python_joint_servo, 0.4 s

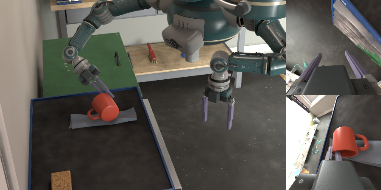R joints 38 70 -69 69 139 -73 -68, 270 -268 85, -2 79 -62, 65 -46 -61, 8. L joints 63 57 -80 128 71 -89 70, 255 186 120, 0 0 -100, 0 -100 0, 80. Torso joints 766. Camera 1491 765 1036, -70 -50 -51, -56 83 -3
right.servo_j([0.658, 1.215, -1.210, 1.207, 2.434, -1.270, -1.189])
right.gripper.move(0.008)
left.servo_j([1.102, 0.994, -1.402, 2.240, 1.233, -1.548, 1.228])
left.gripper.move(0.080)
torso.move(0.766)

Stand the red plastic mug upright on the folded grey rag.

right.servo_j([0.893, 1.183, -1.259, 1.335, 2.102, -1.389, -0.854])
right.gripper.move(0.005)
